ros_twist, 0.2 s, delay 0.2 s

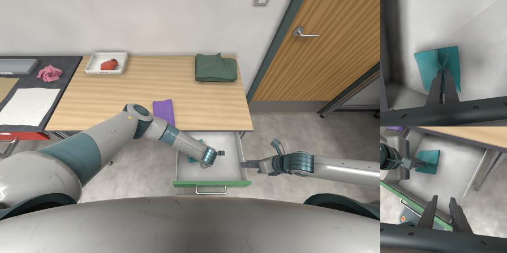R 342 -276 860, 26 41 -87, 33 -89 -32, 30. L 443 -52 716, 36 10 -93, -89 -26 -38, 5. Base. Head 0 60. Camera 121 -4 1610, 50 0 -87, 0 -100 0

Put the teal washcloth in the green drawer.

right_twist: {linear: {x: 0.000, y: 0.000, z: 0.000}, angular: {x: 0.00, y: 0.00, z: 0.00}}
right_gripper: {position: 0.030}
left_twist: {linear: {x: -0.029, y: -0.012, z: -0.020}, angular: {x: 0.01, y: -0.11, z: 0.01}}
left_gripper: {position: 0.000}
cmd_vel: {linear: {x: 0.000, y: 0.000}, angular: {z: 0.00}}
head: {pan: 0.00, tilt: 0.00}
